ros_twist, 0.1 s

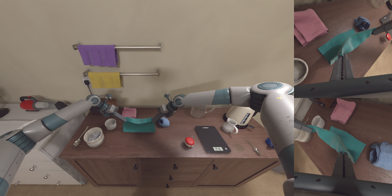R 651 -50 242, 12 58 -80, 41 -77 -49, 3. L 651 173 243, 12 -58 -80, -42 -76 49, 3. Base. Head 0 35. Camera 145 0 801, 82 0 -58, 0 -100 0

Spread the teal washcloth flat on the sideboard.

right_twist: {linear: {x: -0.086, y: 0.002, z: -0.068}, angular: {x: 0.00, y: 0.13, z: 0.00}}
right_gripper: {position: 0.004}
left_twist: {linear: {x: -0.088, y: 0.001, z: -0.067}, angular: {x: 0.00, y: 0.13, z: 0.00}}
left_gripper: {position: 0.004}
cmd_vel: {linear: {x: 0.000, y: 0.000}, angular: {z: 0.00}}
head: {pan: 0.00, tilt: 0.00}
